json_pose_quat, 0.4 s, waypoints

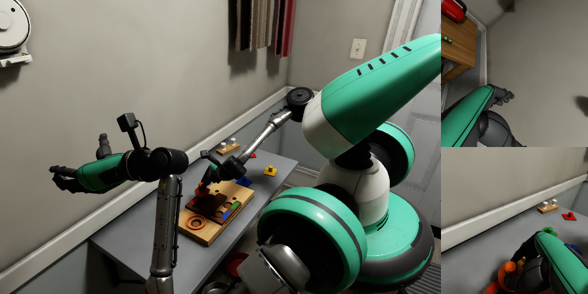R 552 -17 105, 45 34 -82, 60 -80 0, 10, tips 15 28 125, 15 62 126, 7 44 63, -10 43 56, -22 42 51. L 493 396 456, 99 -14 -4, -12 -93 35, 96, tips 15 12 123, 21 -106 124, 4 -106 125, -13 -107 122, -28 -104 102. Base. Camera -78 595 771, 57 -65 -50, -76 -65 -1
{"right": {"position": [0.552, -0.017, 0.105], "rotation": [0.095, -0.905, -0.302, -0.282], "gripper": 0.010, "thumb": [0.015, 0.028, 0.125], "index": [0.015, 0.062, 0.126], "middle": [0.007, 0.044, 0.063], "ring": [-0.010, 0.043, 0.056], "little": [-0.022, 0.042, 0.051]}, "left": {"position": [0.493, 0.396, 0.456], "rotation": [0.171, 0.716, 0.077, 0.672], "gripper": 0.096, "thumb": [0.015, 0.012, 0.123], "index": [0.021, -0.106, 0.124], "middle": [0.004, -0.106, 0.125], "ring": [-0.013, -0.107, 0.122], "little": [-0.028, -0.104, 0.102]}, "base": [0.000, 0.000, 0.000]}

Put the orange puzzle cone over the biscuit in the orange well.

{"right": {"position": [0.499, 0.062, 0.097], "rotation": [0.110, -0.886, -0.354, -0.277], "gripper": 0.000, "thumb": [0.016, 0.041, 0.121], "index": [0.017, 0.049, 0.122], "little": [-0.022, 0.042, 0.050]}}
